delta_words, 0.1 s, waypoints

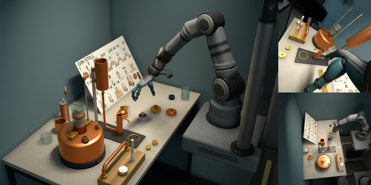R 24 920 1450, 0 100 0, -90 0 -43, 81, tips 13 -11 103, 17 89 104, 3 89 105. Base. Camera 1841, 0 53 85, 100 0 0

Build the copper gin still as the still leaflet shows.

R right 62 down 41 away 58 ccw 2 tipright 1t500501500i501499500m500500500 B499501500
